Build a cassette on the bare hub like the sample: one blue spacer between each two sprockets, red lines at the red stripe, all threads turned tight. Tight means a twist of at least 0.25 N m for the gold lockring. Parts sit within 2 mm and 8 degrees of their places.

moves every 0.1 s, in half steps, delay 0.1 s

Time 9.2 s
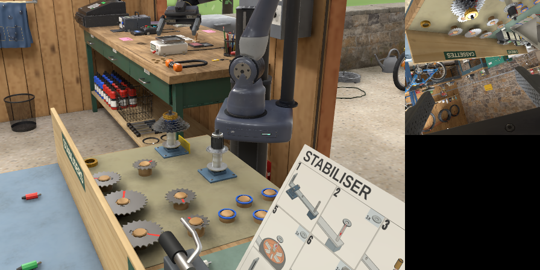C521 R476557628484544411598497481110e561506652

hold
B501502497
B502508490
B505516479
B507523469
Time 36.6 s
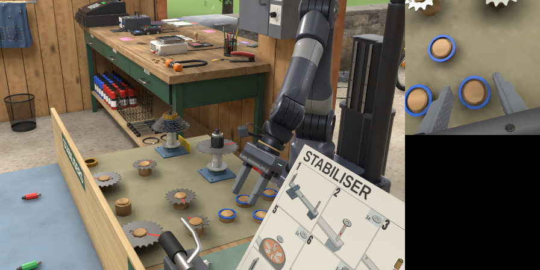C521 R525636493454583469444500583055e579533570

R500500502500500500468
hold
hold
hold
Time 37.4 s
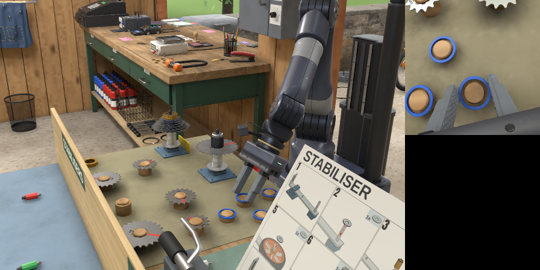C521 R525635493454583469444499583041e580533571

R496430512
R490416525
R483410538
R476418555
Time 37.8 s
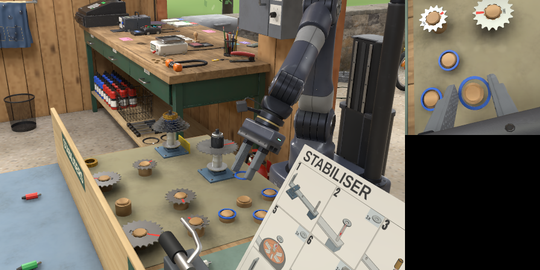C521 R524619497454583469444500583041e584531580

R470430572
R466446586
R463462592
R460470595
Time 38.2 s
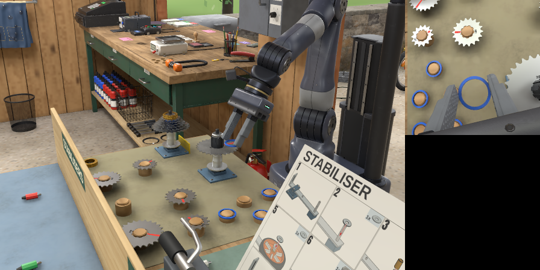C521 R517605512454583469444500583041e591530594

R463476594
R469492578
R475508561500500500500
R485520534
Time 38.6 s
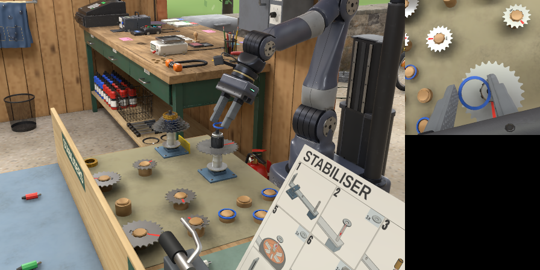C521 R510601531454583469444500583041e600532600

R494524511
R498516500
R500506500
hold
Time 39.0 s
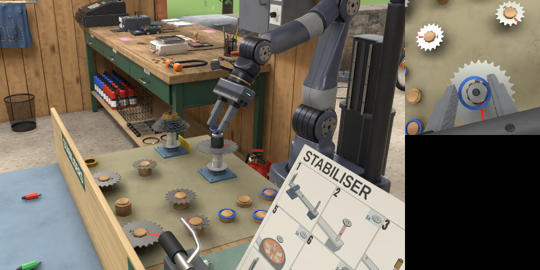C521 R509605533454583469444500583041e601532600

hold
hold
R498504500
R498510502
R498512502
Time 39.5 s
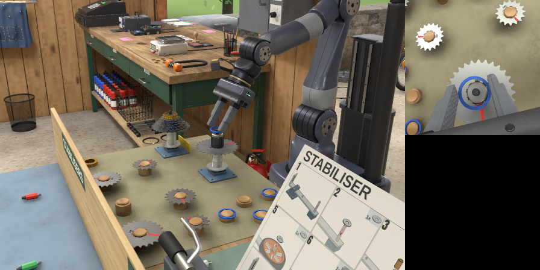C521 R509606534454583469444500583041e601532599

R498510502
R500512502502500500500
R500512502
R500510502
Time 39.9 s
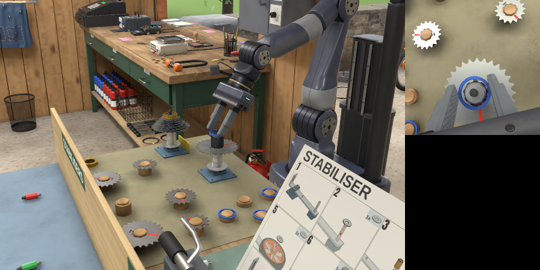C521 R508608534454583469444499583041e600531599

R500510502
R500512500
R500512500
R500512502
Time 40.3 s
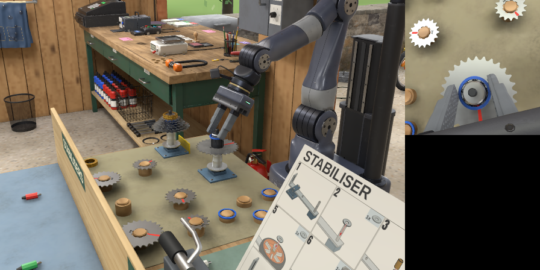C521 R508611534454583470444499583041e599531598

R500510502
R500510500
R500510500
R498512502
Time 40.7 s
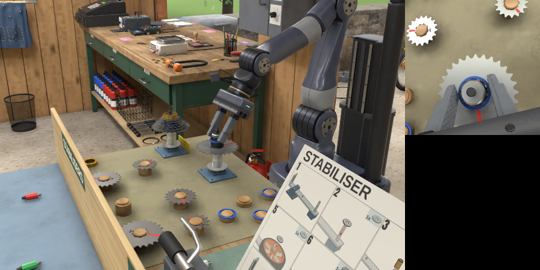C521 R508614534454583470444499583041e598531598

R498512502
R500512500
R500510500
R500510502
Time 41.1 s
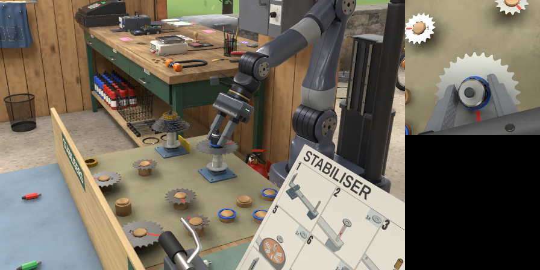C521 R508616534454583470444499583041e597531597

R500508502
hold
hold
R500502500500500500510
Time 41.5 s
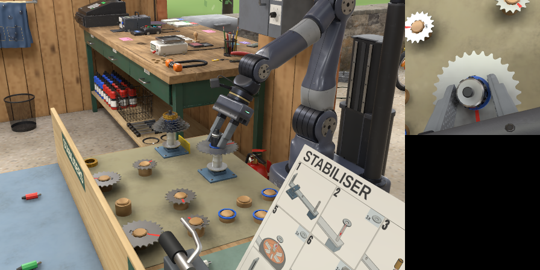C521 R508617534454583470444499583041e597531596

R500502500500500500508
hold
hold
R500494500500500500540
R500480500500500500540
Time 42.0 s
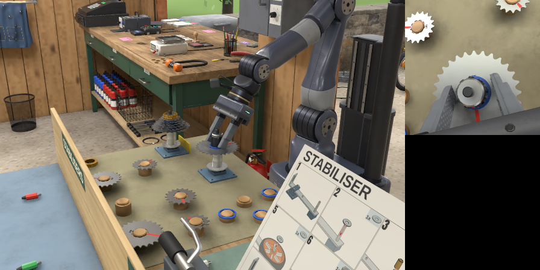C521 R508617534454583469444499583049e597531596

R496458497500500500540
R493438491500500500540
R486440470500498502539
R470464437
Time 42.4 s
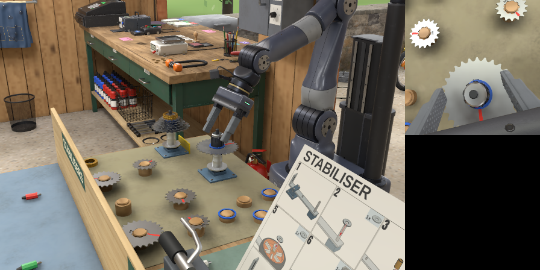C521 R508609533454583469444499583080e599531598

R460490414498498500500
R455508405498496502500
R457516405498496502500
R456518407498496502500
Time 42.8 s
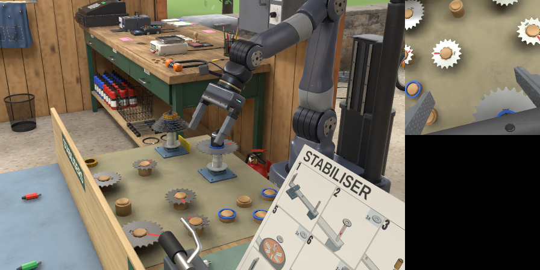C521 R500605516454583468442499582110e587530589

R455518405498496502500
R457518405497496504500
R456518407
R456518407496496501500
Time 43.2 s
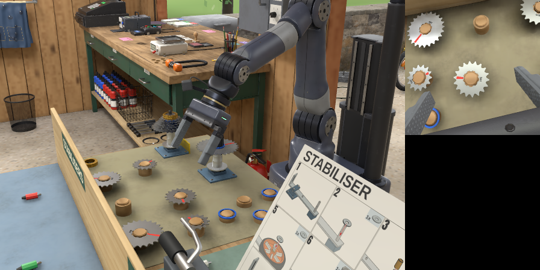C521 R491609495453582466440499580110e573533573

R456518407496496501500
R456518407498496502500
R456524407498496502500
R458528411497496504500
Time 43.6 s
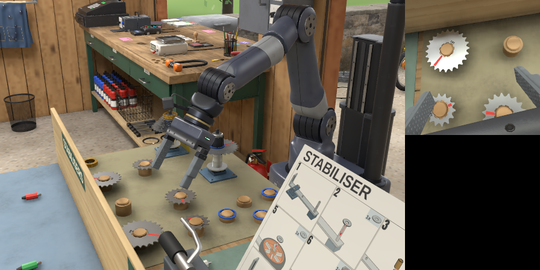C521 R481614474454581464438500579110e560542557

R461532418
R465538431498498502500
R474536452
R484530473498498502500
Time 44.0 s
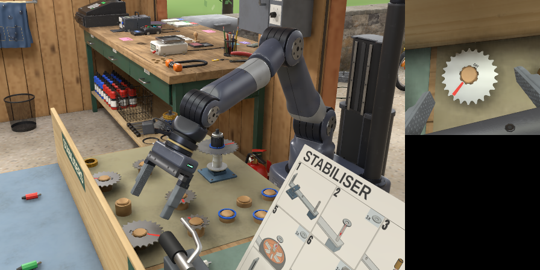C521 R473620457453580463437499577110e551554543

R493520491
R498508500
hold
hold
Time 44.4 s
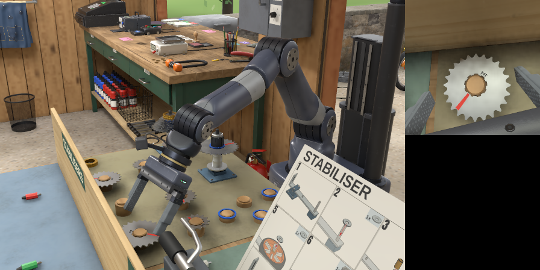C521 R470627452453580462436499577110e548558539

hold
hold
hold
R501496504
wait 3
R498506500
R494516497
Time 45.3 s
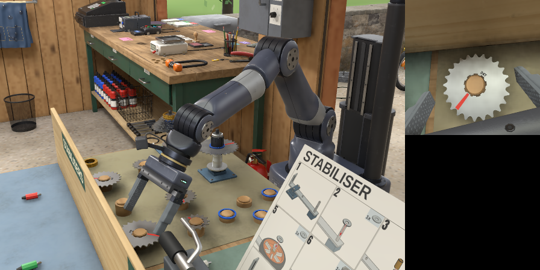C521 R470627452453580461436500577110e548558539

R490522497
R490520497
R494516497
R496510497
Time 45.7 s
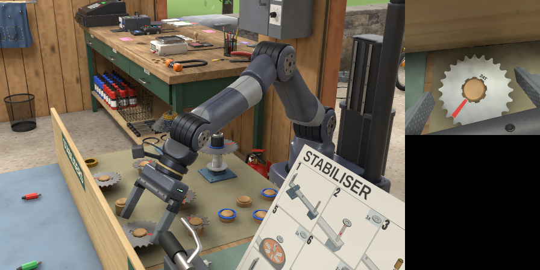C521 R468631451453580462436500577110e546561537

R498504500
hold
hold
R501498504498500500473
hold
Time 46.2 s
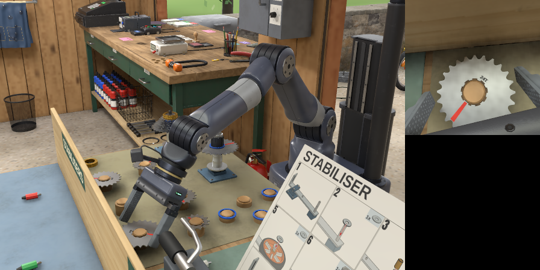C521 R468633450453580461436500577110e546562537

R502496502500500500500
hold
hold
hold
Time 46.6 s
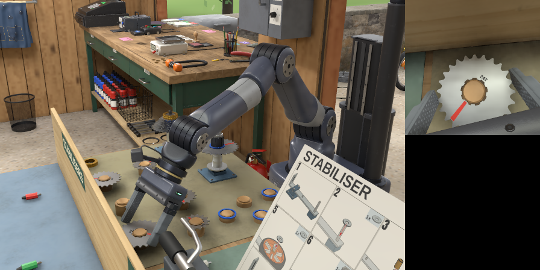C521 R468633450453580461436500577097e546562537

R500490502
R499478504
R503460506500498500500
R507440511500492500500
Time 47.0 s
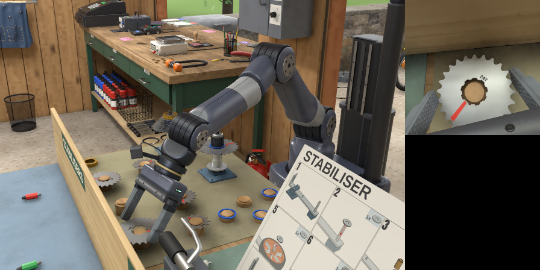C521 R468630450454580461436500577097e546561537

R511428524500488500500
R520420543498484500500
R530428561500482500500
R538442576500480500500
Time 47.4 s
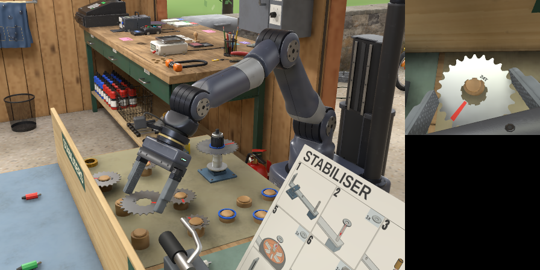C521 R471615457457579456428500570097e549554544

R544460587500480498500
R547472595500478498500
R547482595500478500500
R547488593500478500500
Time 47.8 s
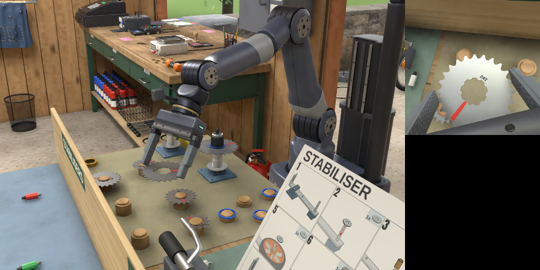C521 R480607475465579450418500558097e558541560

R547488593500478498500
R549488596500478498500
R549488596500478500500
R547488593500478500500
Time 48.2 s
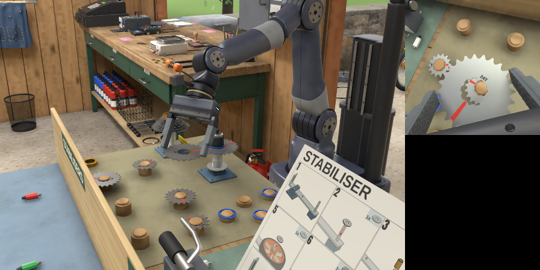C521 R491604496474579445410500543097e569534575

R547488595502478498500
R547490595502478498500
R547490593500480500500
R547488595500480500500
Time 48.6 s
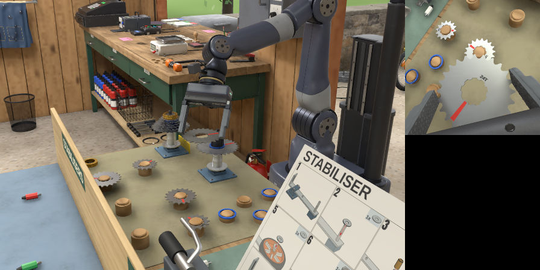C521 R501602516483579442404500528097e581531586

R543496583502484498500
R533510567502490498500
R522522545500494500500
R509528519
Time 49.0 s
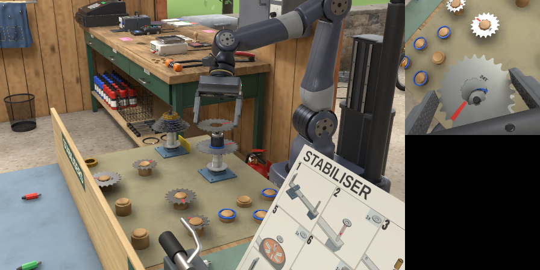C521 R510603532489579440402500518097e592530592

R501524504
hold
hold
hold
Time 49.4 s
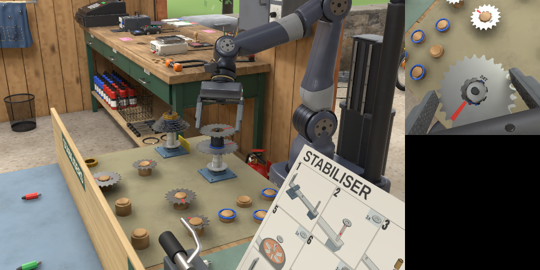C521 R510607534489579440402500518097e592530592

hold
hold
R498502500
R498502498
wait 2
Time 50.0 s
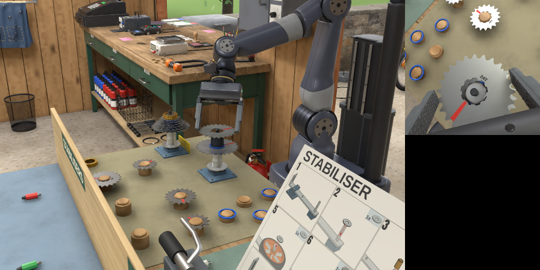C521 R510607533489579440402500518097e592530592

R500498502
hold
R500504502
R500508502
R500510502
R500510502
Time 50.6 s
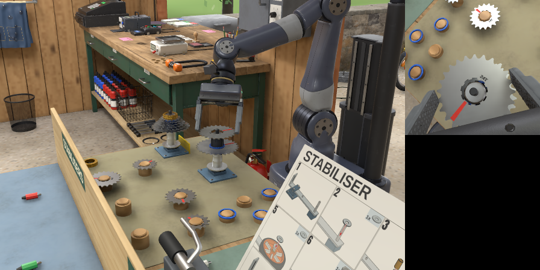C521 R510608533489579440402500518097e591530591

R500512502
R500510502
R500510502
R500510502
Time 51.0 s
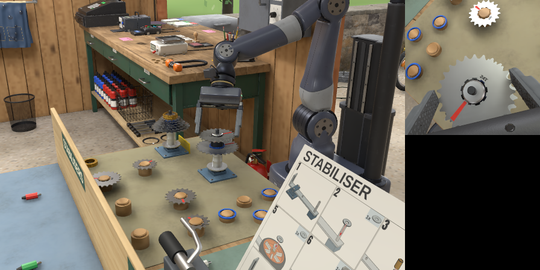C521 R510610534489579440402500518097e590530591

R498512500
R500510500
R500510500
R500510500
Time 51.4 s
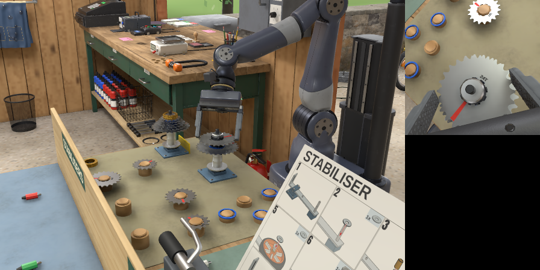C521 R510613534489579440402500518097e589530591

R500512500
R500512502
R500510502
R500510500
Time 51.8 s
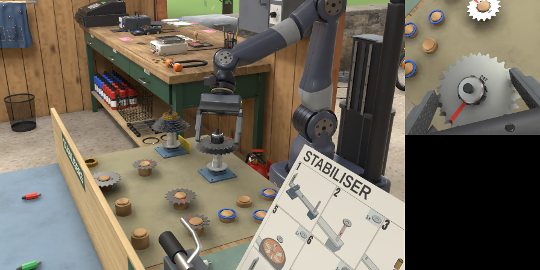C521 R510616534489579440402500518097e588530590

R500508500
hold
hold
hold
R500500502500500500510
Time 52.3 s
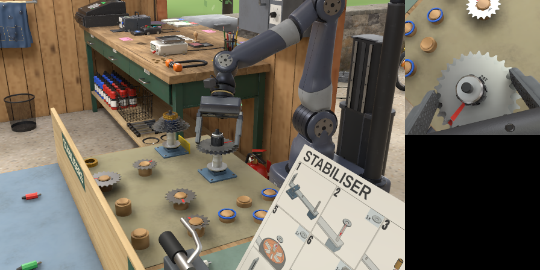C521 R510617534489579440402500518097e587530590

R500500502500500500508
R500500500
hold
R500492500
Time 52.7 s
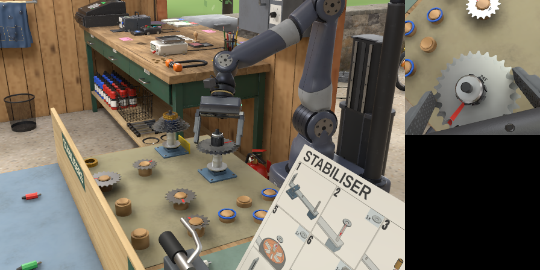C521 R510617534489580440402500518105e587530590

R500478502
R502458498502502500500
R509440493502506500500
R527444482502510500460
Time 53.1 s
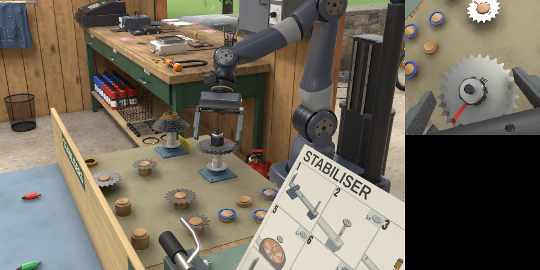C521 R510612533488580441402500519105e590530591

R554466461502516498460
R574494446502520498460
R579512442504522499465
R576522444504522499500
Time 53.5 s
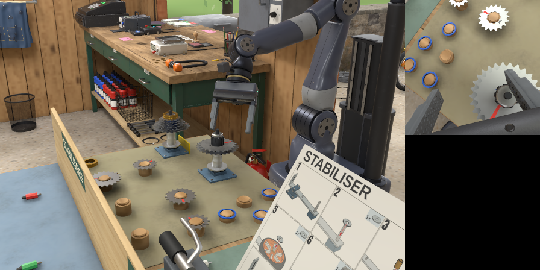C521 R520605525482581444404500530081e601531597

R575530442502522498500
R571542443502522498500
R562554446502522498500
R549564452503520496500
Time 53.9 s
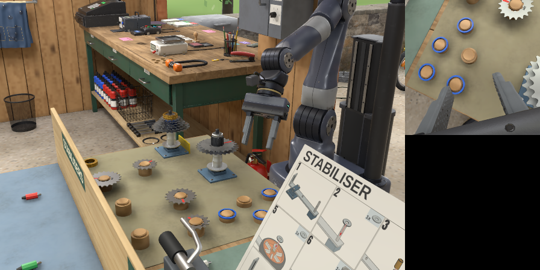C521 R537612513474583450411499545055e599532605

R531568466501518496500
R515562480500512498500
R505546491500506498500
R501530496
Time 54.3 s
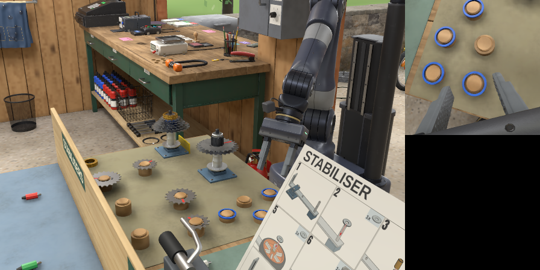C521 R544624505470584454417500555055e591531596

hold
hold
hold
hold
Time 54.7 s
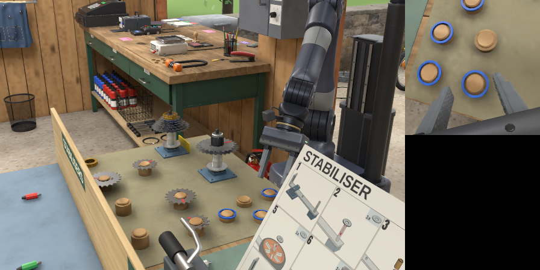C521 R545630504469584455417500556055e590530593

R496510497
R493520493
R491524491
R493524491
R495518493
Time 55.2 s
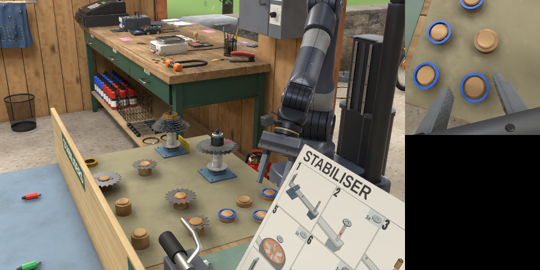C521 R543633502469584455418500557055e588530589

R497514495
hold
hold
hold
